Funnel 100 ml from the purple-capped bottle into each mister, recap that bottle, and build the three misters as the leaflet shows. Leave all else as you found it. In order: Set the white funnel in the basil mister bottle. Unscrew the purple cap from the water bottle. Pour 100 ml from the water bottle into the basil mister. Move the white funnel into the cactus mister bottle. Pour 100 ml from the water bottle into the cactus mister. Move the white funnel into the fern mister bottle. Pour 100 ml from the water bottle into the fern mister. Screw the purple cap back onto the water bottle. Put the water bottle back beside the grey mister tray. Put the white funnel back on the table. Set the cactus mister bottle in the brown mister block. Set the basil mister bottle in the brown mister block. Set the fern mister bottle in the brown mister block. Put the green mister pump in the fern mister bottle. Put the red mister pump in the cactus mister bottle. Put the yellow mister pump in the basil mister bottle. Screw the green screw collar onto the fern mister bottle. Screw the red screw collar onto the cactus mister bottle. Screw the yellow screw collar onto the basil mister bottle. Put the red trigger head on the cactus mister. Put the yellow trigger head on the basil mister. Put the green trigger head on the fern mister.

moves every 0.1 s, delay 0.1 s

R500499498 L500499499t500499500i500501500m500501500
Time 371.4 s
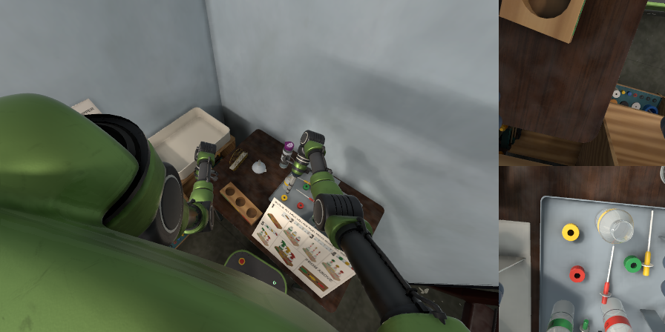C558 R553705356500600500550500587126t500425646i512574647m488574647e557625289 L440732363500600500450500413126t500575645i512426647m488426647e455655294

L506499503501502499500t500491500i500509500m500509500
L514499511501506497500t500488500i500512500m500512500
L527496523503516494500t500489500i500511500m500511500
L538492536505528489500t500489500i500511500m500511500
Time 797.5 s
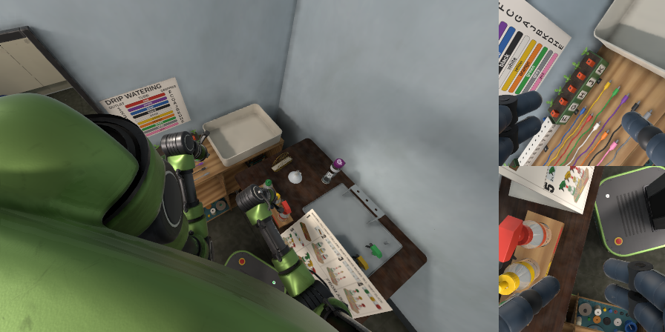C558 R520701315516598487437500423036t500473645i512526646m488526646e544656235 L439659374468562572572565476066t500542645i512459647m488459646e459657267

hold
hold
hold
hold
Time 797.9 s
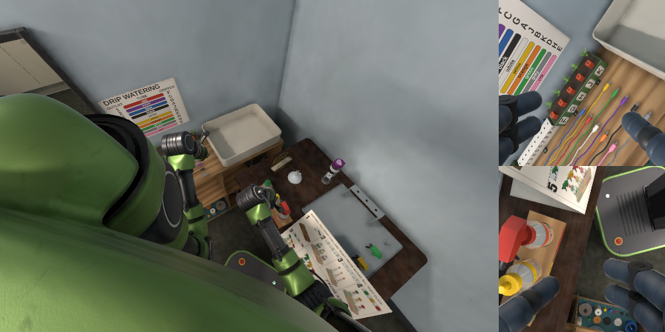C558 R519701314516598487437500423036t500473645i512526646m488526646e543656234 L439659374468562571572565476066t500542645i512459647m488459646e458657265

hold
hold
hold
hold
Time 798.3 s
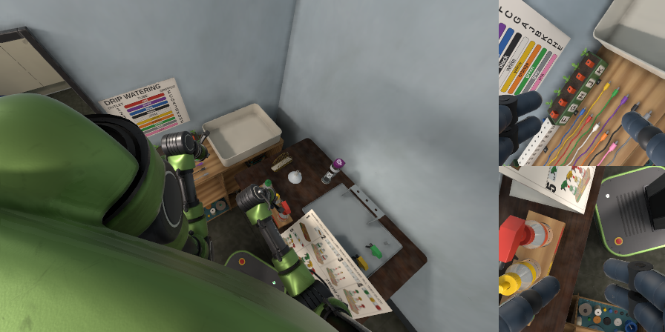C558 R519701315516598487437500423036t500473645i512526646m488526646e543656234 L439659374468562571572565476066t500542645i512459647m488459646e458657266

hold
hold
hold
hold
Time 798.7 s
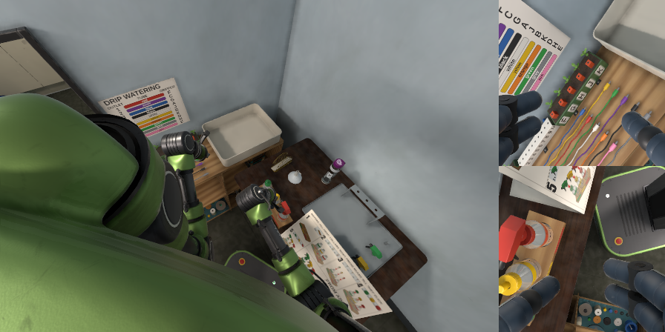C558 R519701314516598487437500423036t500473645i512526646m488526646e543656234 L439659374468562571572565476066t500542645i512459647m488459646e458657266

hold
hold
R511503498500503501500
R523507499500509503500
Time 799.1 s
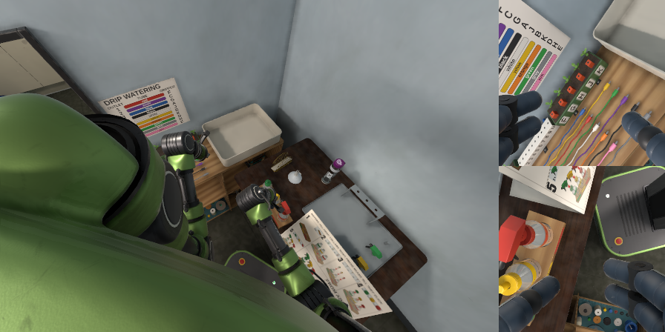C558 R519701315516598487436500423036t500473645i512526646m488526646e543656234 L439659374468562571572565476066t500542645i512459647m488459646e458657266

R543512504501521506500
R558514510501533509500
R568517516502543511500
R571518519502548511500 L501499499
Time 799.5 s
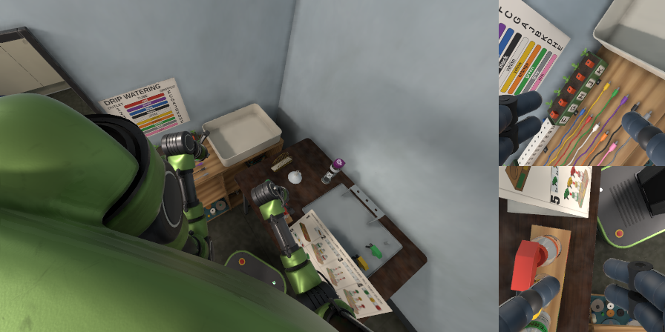C558 R535705318503599484417494445036t500473645i512526646m488526646e547656235 L439659374468562571572565476066t500542645i512459647m488459646e458657266

R571519518503551511500
R572520515503552510500
R573521510503553508500
R574522505503553507500
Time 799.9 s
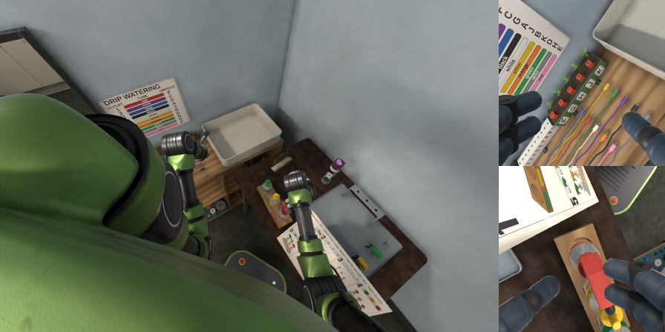C558 R554711323485598490402484490036t500473645i512526646m488526646e550655239 L439659374468562571572565476066t500542645i512459647m488459646e458657266

R575523500503553505500
R576524494502553504500
R577524489502553503500
R576524482501553502500
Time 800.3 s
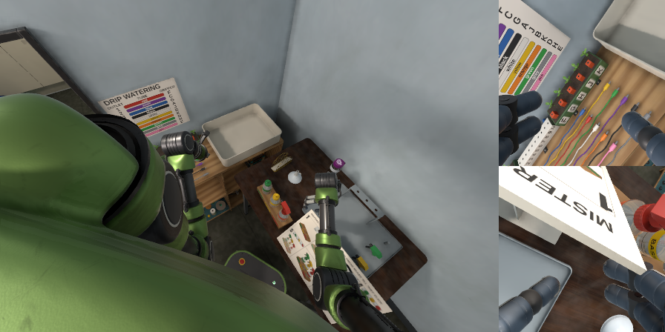C558 R577719324476597504413477545036t500473645i512526646m488526646e557654244 L439659374468562571572565476066t500542645i512459647m488459646e458657266

R575523476500553501500
R574523471499553501500
R572522464497554500500
R570520459496554500500
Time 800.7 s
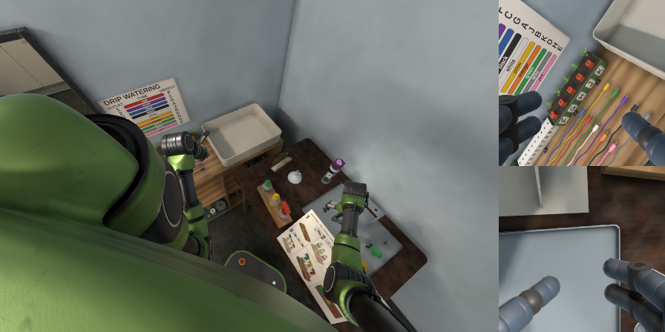C558 R600726317480597517453476585036t500473645i512526646m488526646e565652246 L439659374468562571572565476066t500542645i512459647m488459646e458657266

R566519452495553500500
R562517447494553499500
R556515441492553499500
R550513436491553500500
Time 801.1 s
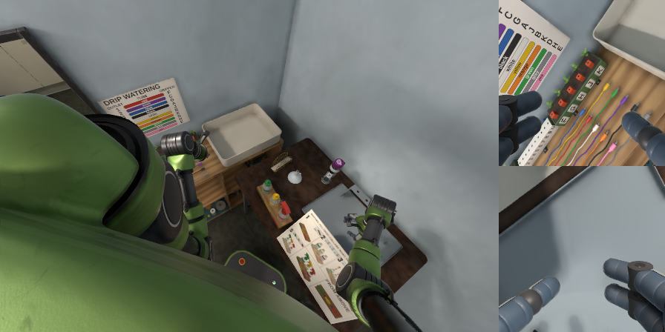C558 R624733301493598520515481597036t500473645i512526646m488526646e576651244 L439659374468562571572565476066t500542645i512459647m488459646e458657266

R542511432489552501500
R533510429488551501500
R522512432487548501500
R511515438488543502500
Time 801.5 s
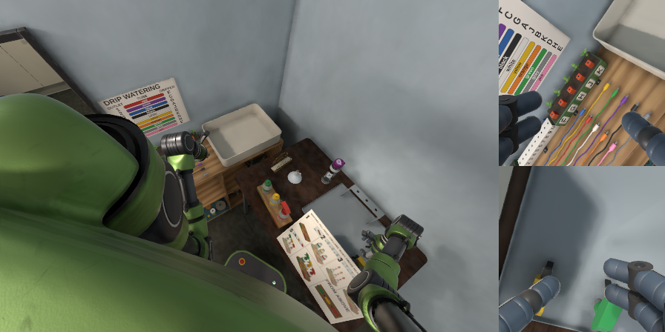C558 R635736282500599511560491580036t500473645i512526646m488526646e581650241 L439659374468562571572565476066t500542645i512459647m488459646e458657266

R502516453490532502500
R498515469493521502500
R497510483496512501500
R498505493
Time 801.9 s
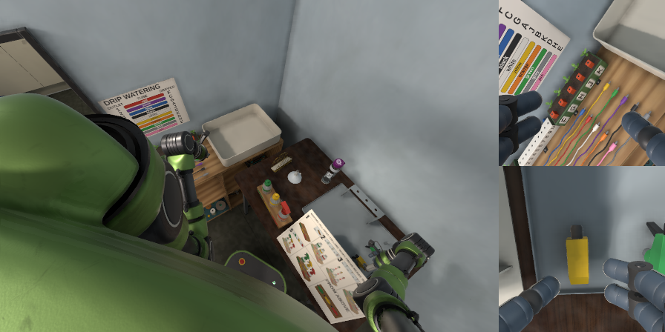C558 R637742267500600501584500554036t500473645i512526646m488526646e584650237 L439659374468562571572565476066t500542645i512459647m488459646e458657266

hold
hold
hold
hold
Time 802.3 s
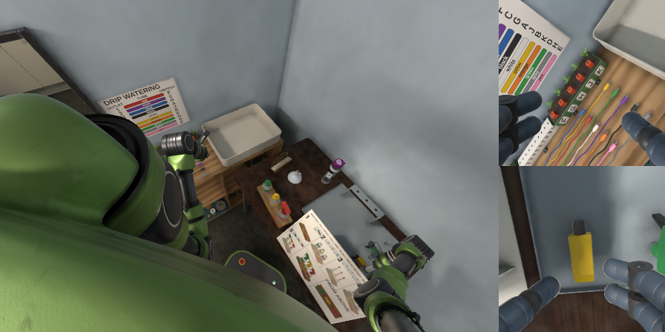C558 R637742267500600500585500552036t500473645i512526646m488526646e584650236 L439659374468562571572565476066t500542645i512459647m488459646e458657266

hold
R499499500
hold
hold
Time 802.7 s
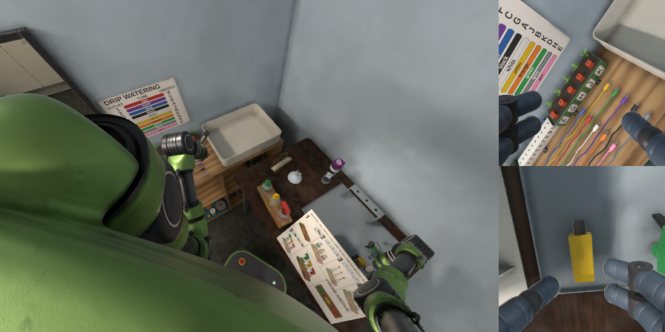C558 R636742267500600500585500552036t500473645i512526646m488526646e584650236 L439659374468562571572565476066t500542645i512459647m488459646e458657266

hold
hold
hold
hold
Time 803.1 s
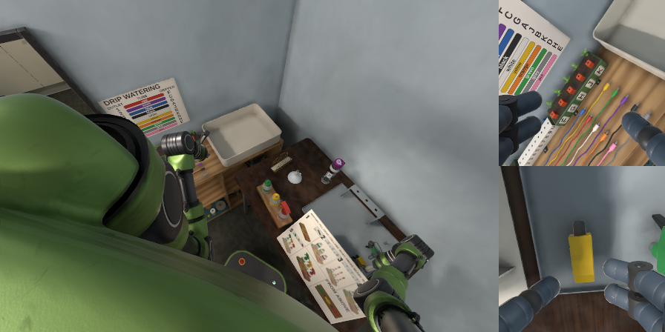C558 R636742267500600500585500552036t500473645i512526646m488526646e584650236 L439659374468562571572565476066t500542645i512459647m488459646e458657266

R499506499
R499513500
R500523500
R500529500
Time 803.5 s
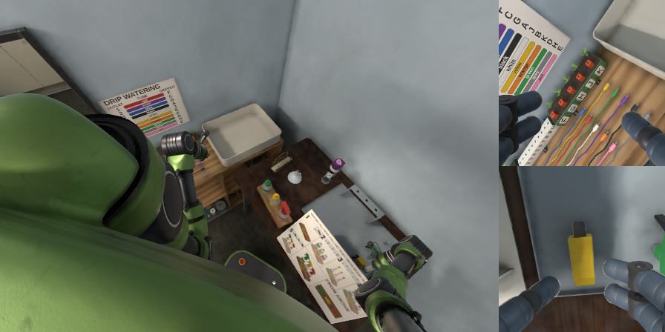C558 R637745267500600500585500552036t500473645i512526646m488526646e585650237 L439659374468562571572565476066t500542645i512459647m488459646e458657266

R500527499
R500519499
R499510499
hold
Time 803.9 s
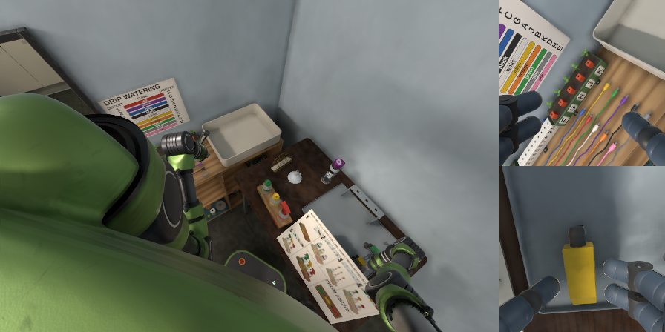C558 R637753267500600500585500552036t500473645i512526646m488526646e592646241 L439659374468562571572565476066t500542645i512459647m488459646e457657266

hold
Rt500504500i500496500m500497500
Ri500495500m500496500
Rt500504500m500496500
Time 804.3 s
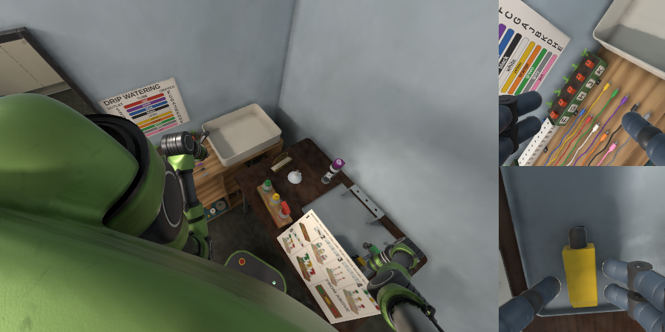C558 R637753267500600500585500552033t500475645i512524646m488525646e592645241 L439659374468562571572565476066t500542645i512459647m488459646e458657266

Rt500504500i500495500m500496500
Rt500504500i500495500m500496500
Rt500504500i500495500m500496500
Rt500504500i500495500m500496500
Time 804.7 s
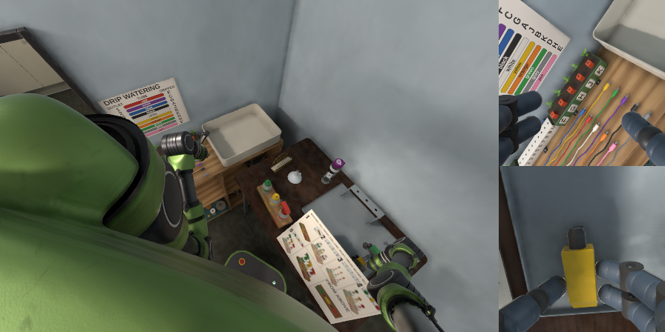C558 R636753267500600500585500552023t500480645i512519647m488520646e592645241 L439659374468562571572565476066t500542645i512459647m488459646e458657266

Rt500499500i500499500m500496500
Rt500504499i500497499m500498500
Rt500514494i500489495m500490496
Rt500524489i500482492m500483493
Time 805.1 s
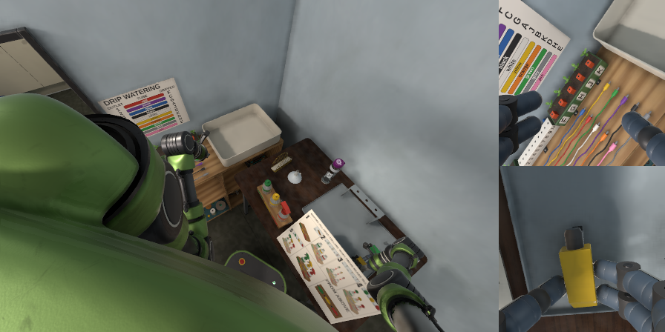C558 R637753267500600500585500552020t500480645i512517647m488518647e592645241 L439659374468562571572565476066t500542645i512459647m488459646e458657266

Rt500526487i500479491m500480491
R499498499
R500491499t500524489
R499483499
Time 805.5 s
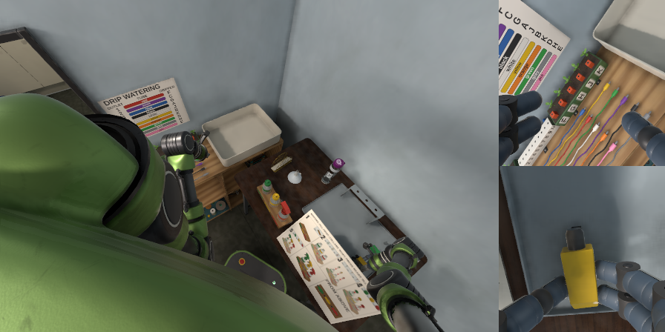C558 R636753267500600500585500552017t500483644i512517646m488517646e592646241 L439659374468562571572565476066t500542645i512459647m488459646e457657266

R499476499
R499474499
R499480499
hold
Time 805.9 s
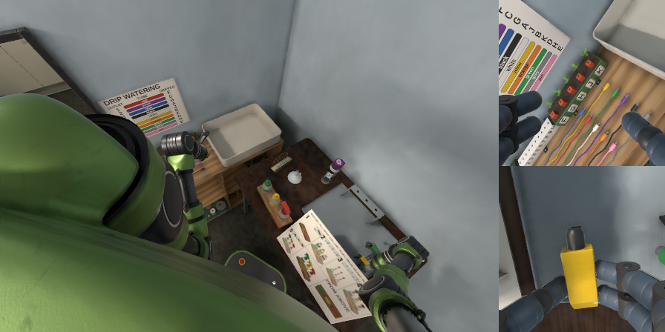C558 R637746267500600500585500552017t500483644i512516646m488517646e586649238 L439659374468562571572565476066t500542645i512459647m488459646e458657266

hold
hold
hold
hold
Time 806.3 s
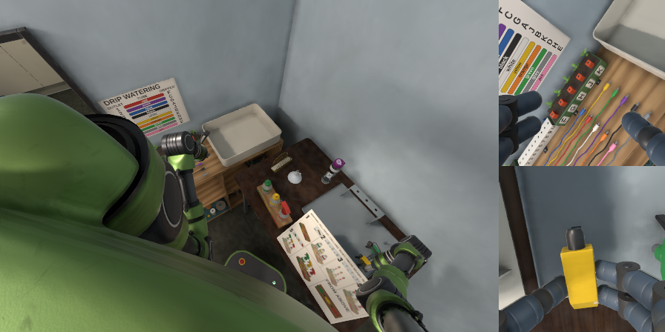C558 R637745267500600500585500552017t500483644i512516646m488517646e585649237 L439659374468562571572565476066t500542645i512459647m488459646e458657266

hold
hold
R501493502500500499500
R502487506501500498500
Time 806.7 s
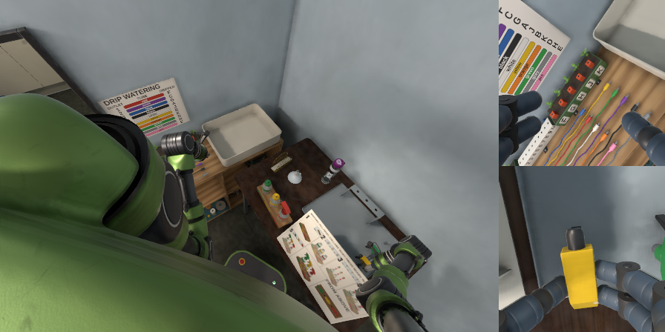C558 R637745267500600500585500552017t500483644i512516646m488517646e585649237 L439659374468562571572565476066t500542645i512459647m488459646e458657266

R500480520501501496500
R494477535502502494500
R483478555503503492500
R471480569504504490500
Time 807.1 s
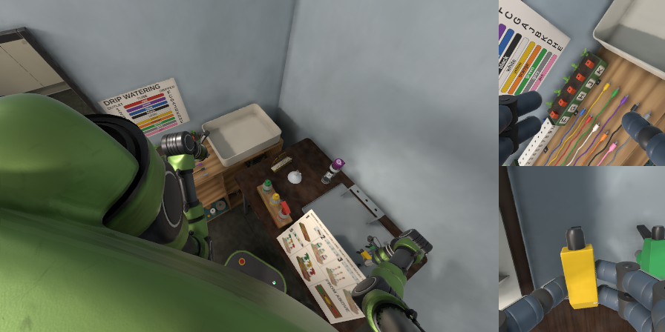C558 R636739274504600501586496551017t500483644i512516646m488517646e583650238 L439659374468562571572565476066t500542645i512459647m488459646e457657266

R458481576505505491500
R449481576505505493500
R441479572505506495500
R436477567505505498500
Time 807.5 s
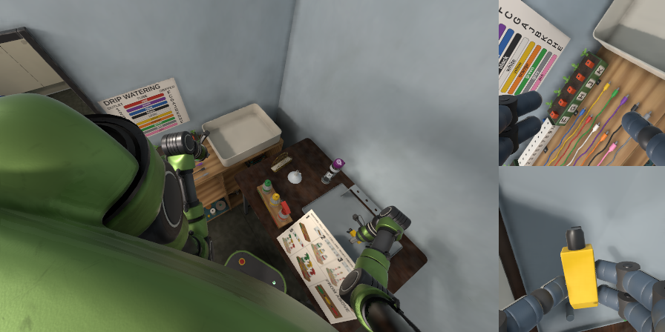C558 R625733297514599505587485546017t500483644i512516646m488517646e576652241 L439659374468562571572565476066t500542645i512459647m488459646e458657266

R431475561504505500500
R428473557504505501500
R425471552503504503500
R422469548502504504500
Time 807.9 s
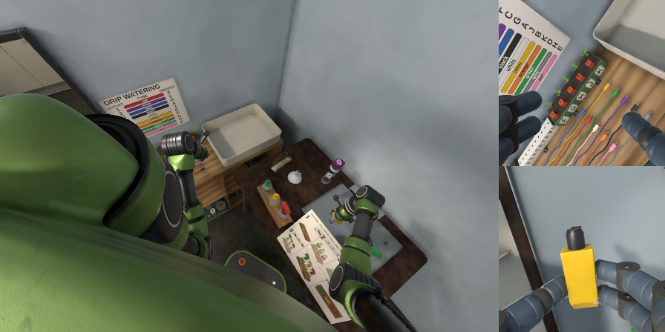C558 R603725317516598508590482541017t500483644i512516646m488517646e569652245 L439659374468562571572565476066t500542645i512459647m488459646e458657266

R420468542501503505500
R417468538500502506500
R415468532499501506500
R414468528498500507500
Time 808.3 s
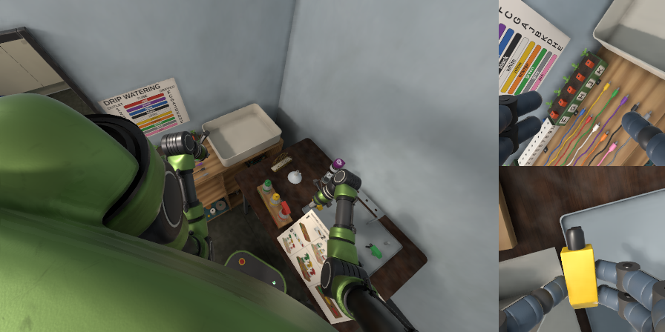C558 R578716330512599508592486538017t500483644i512516646m488517646e563651249 L439659374468562571572565476066t500542645i512459647m488459646e458657265

R413472522497499507500
R415477516496498508500t500523490i500479491m500479491
R424487508495497507500
R438498502496497506500
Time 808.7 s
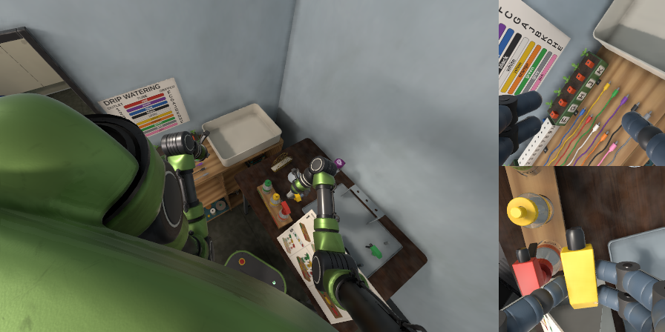C558 R551708337505600504592493539017t500483644i512516646m488517646e557650255 L439659374468562571572565476066t500542645i512459647m488459646e458657265

R458508497497498505500
R475512495
R488510495499499502500
hold
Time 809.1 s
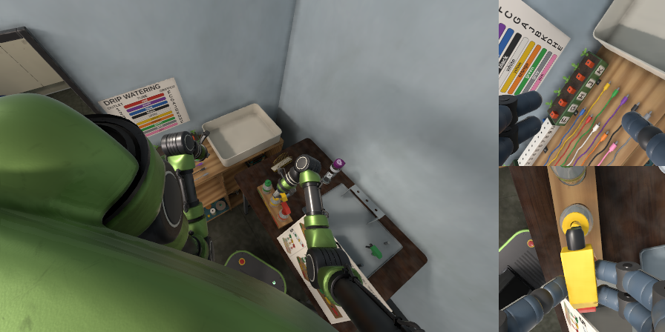C558 R538710337501600501591499541017t500483644i512516646m488517646e553649257 L439659374468562571572565476066t500542645i512459647m488459646e458657265

R499502498500500501500
hold
hold
hold
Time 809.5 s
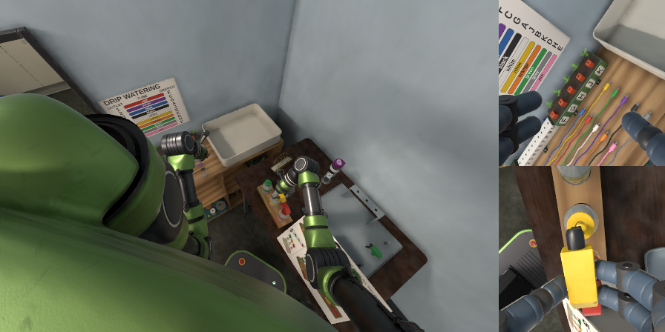C558 R537711337500600500591500541017t500483644i512516646m488517646e553649257 L439659374468562571572565476066t500542645i512459647m488459646e458657265

hold
hold
R501499498
hold
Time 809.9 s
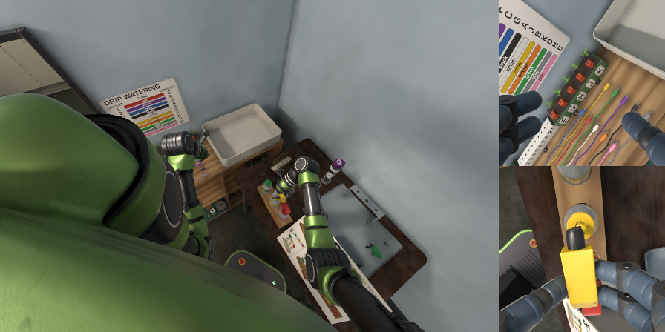C558 R537711337500600500591500541017t500483644i512516646m488517646e553649257 L439659374468562571572565476066t500542645i512459647m488459646e458657265

hold
hold
hold
hold
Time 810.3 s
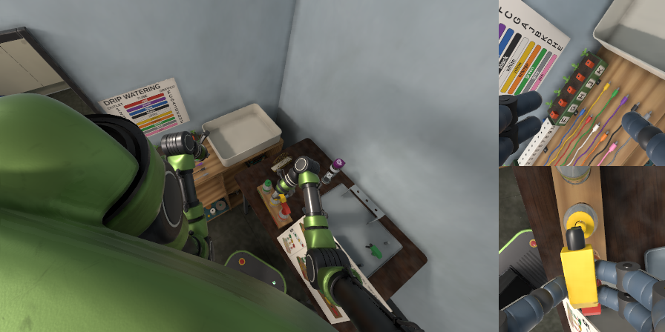C558 R537711336500600500591500541017t500483644i512516646m488517646e553649257 L439659374468562571572565476066t500542645i512459647m488459646e458657265

hold
hold
hold
hold
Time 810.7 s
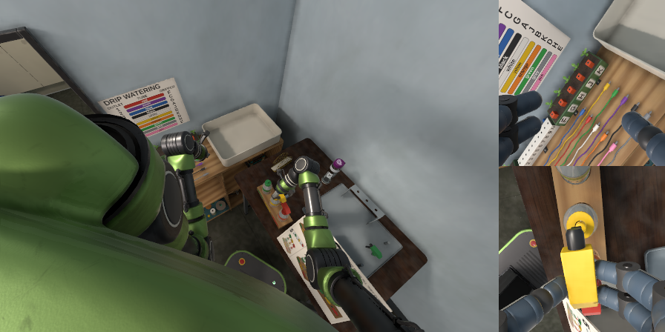C558 R537711336500600500591500541017t500483644i512516646m488517646e553649257 L439659374468562571572565476066t500542645i512459647m488459646e458657265

hold
R499500502
R497501506
R495501513
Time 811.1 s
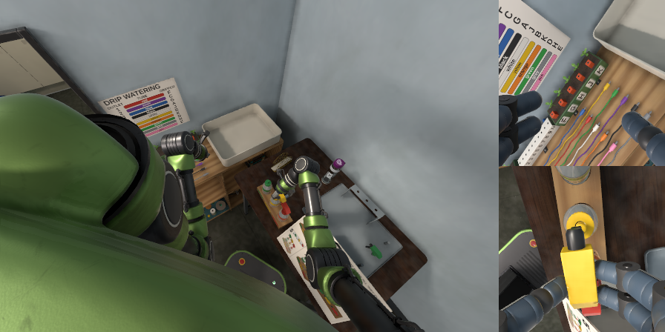C558 R537711337500600500591500541017t500483644i512516646m488517646e553649258 L439659374468562571572565476066t500542645i512459647m488459646e458657266

R492502518
R491502521
R492503520
R494508514
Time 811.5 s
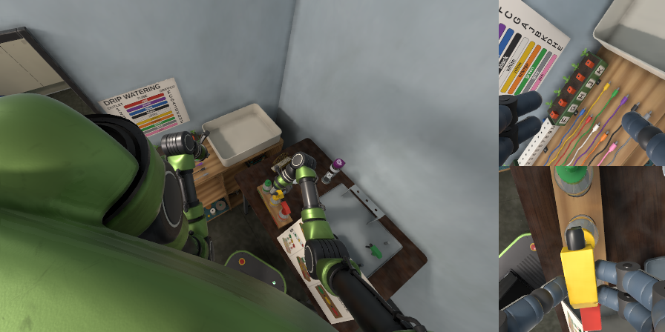C558 R534712343500600500591500541017t500483644i512516646m488517646e552645265 L439659374468562571572565476066t500542645i512459647m488459646e458657265

R497514507
R499515501
R500513499
R501509499
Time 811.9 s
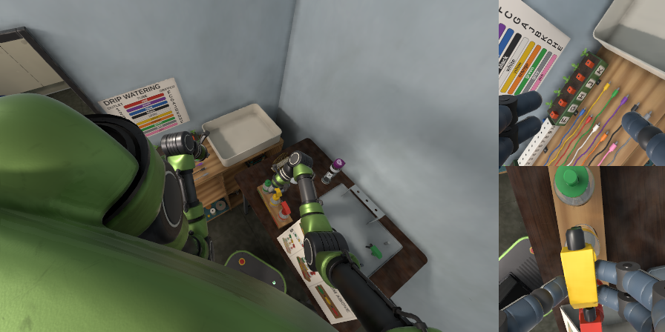C558 R534716345500600500591500541017t500483644i512516646m488517646e552643267 L439659374468562571572565476066t500542645i512459647m488459646e458657265

R501506499
R501505499
R500505499
R500505498
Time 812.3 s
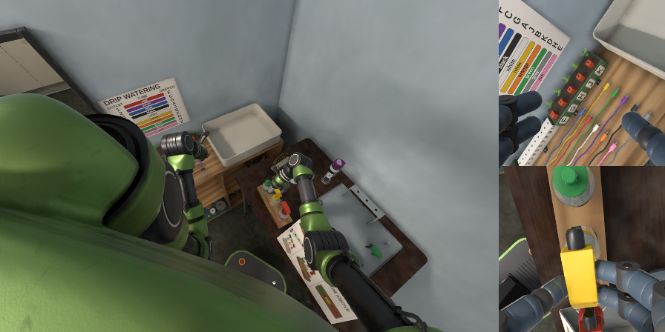C558 R534718346500600500591500541017t500483644i512516646m488517646e552643268 L439659374468562571572565476066t500542645i512459647m488459646e458657265

R500504498
hold
hold
Rt500522490m500478490
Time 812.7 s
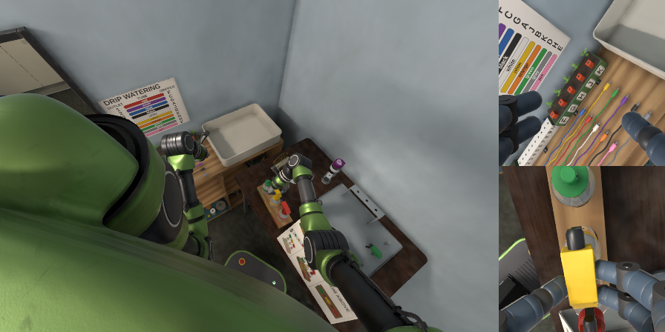C558 R534719346500600500591500541017t500483644i512516646m488517646e552643268 L439659374468562571572565476066t500542645i512459647m488459646e458657265

hold
hold
hold
R500503498
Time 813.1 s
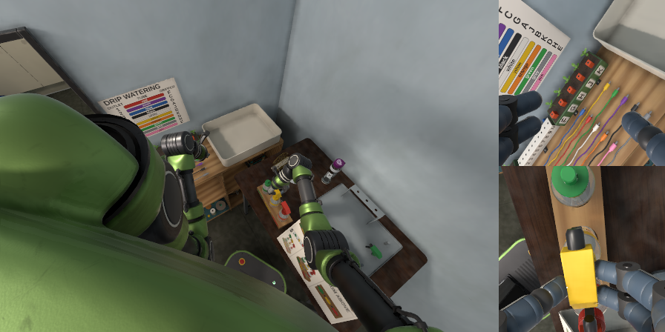C558 R534719346500600500591500541017t500483644i512516646m488517646e552643268 L439659374468562571572565476066t500542645i512459647m488459646e458657265

R500506498
R500509498
R501512498
R501513499
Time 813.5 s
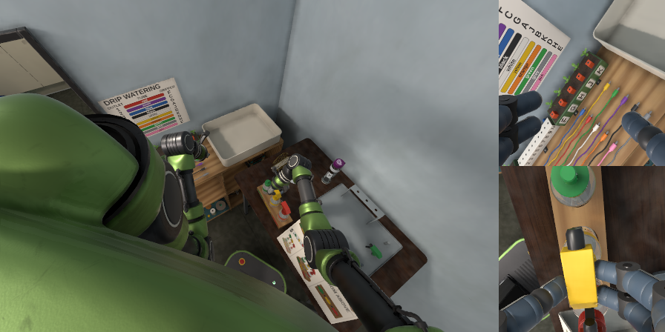C558 R534721346500600501591500541017t500483644i512516646m488517645e552642269 L439659374468562571572565476066t500542645i512459647m488459646e458657266

R501514498
R501514497
R501514497t500524488i500480492m500482493
hold
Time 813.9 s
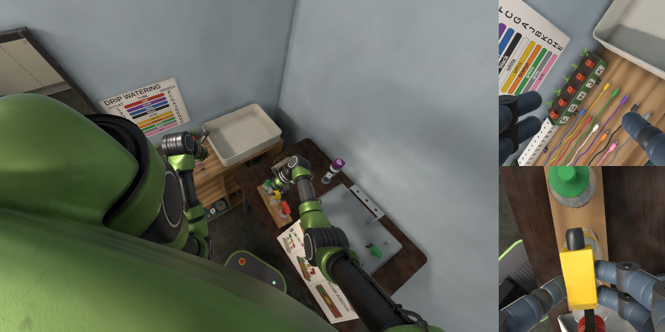C558 R534723347500600501591500541017t500483644i512516646m488517645e552641271 L439659374468562571572565476066t500542645i512459647m488459646e458657266

hold
R500507497
R500504497
R500500497
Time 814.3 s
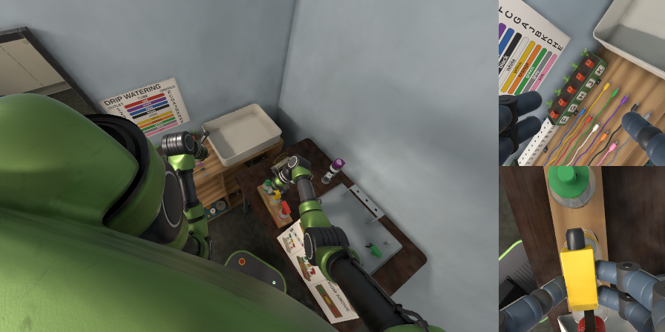C558 R534723347500600501591500541017t500483643i512516646m488517645e552641272 L439659374468562571572565476066t500542645i512459647m488459646e458657266

R501496497
R501493497
R500492498
R500492499
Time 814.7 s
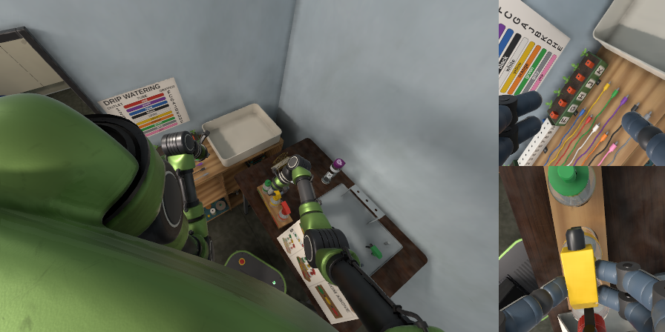C558 R534722345500600500591500541017t500483643i512517646m488517646e551642269 L439659374468562571572565476066t500542645i512459647m488459646e458657265

hold
hold
hold
hold
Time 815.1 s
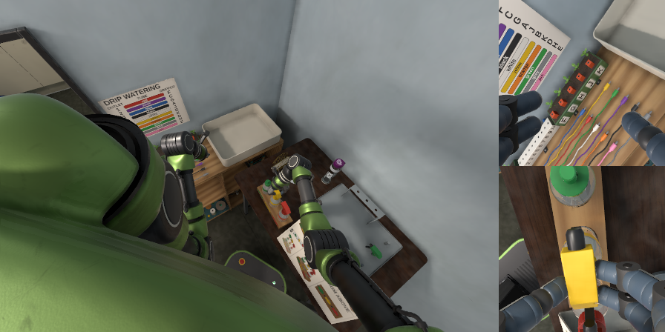C558 R534721346500600500591500541017t500483643i512517646m488517646e552642269 L439659374468562571572565476066t500542645i512459647m488459646e458657265

hold
hold
hold
hold
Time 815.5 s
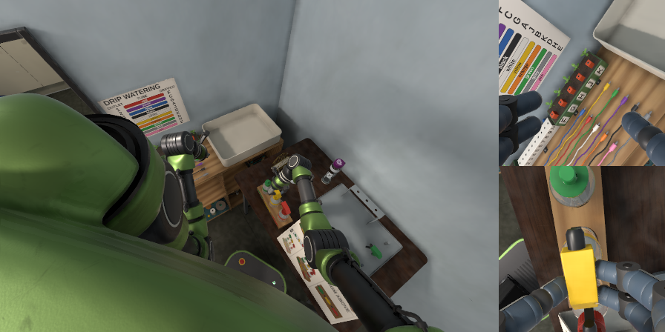C558 R534721345500600500591500541017t500483643i512517646m488517646e551642269 L439659374468562571572565476066t500542645i512459647m488459646e458657265

R500499498
hold
R500502498
R500505498t500519492i500483494m500484494
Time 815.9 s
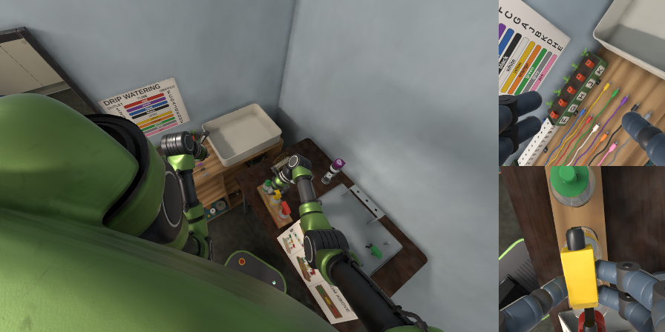C558 R534721345500600500591500541017t500483643i512517646m488517646e552642269 L439659374468562571572565476066t500542645i512459647m488459646e458657265

R500505498t500507497i500493498m500494498
Rt500499500i500501500m500501500
Rt500498500i500502500m500502500
Rt500498500i500503500m500503500
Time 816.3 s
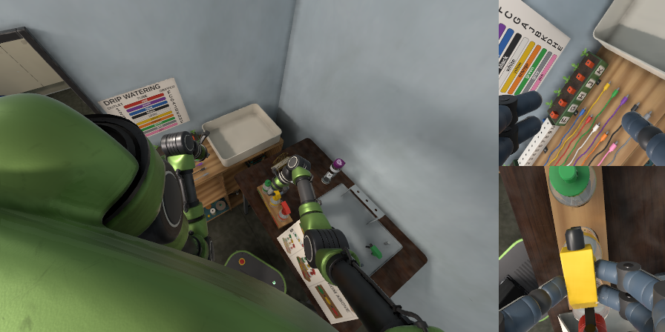C558 R534722345500600500591500541021t500481644i512518646m488519646e551642269 L439659374468562571572565476066t500542645i512459647m488459646e458657265

R501500499t500497500i500504500m500504500
Rt500494501i500507500m500505500
hold
Rt500496501m500503500
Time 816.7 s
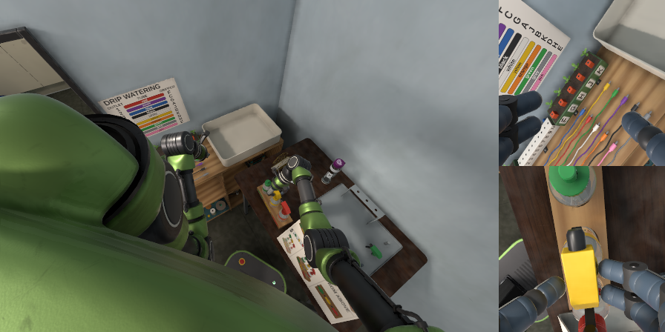C558 R534722345500600500591500541029t500477644i512523646m488523646e552642269 L439659374468562571572565476066t500542645i512459647m488459646e458657265

Rt500498501m500502501
Rt500498501
hold
hold
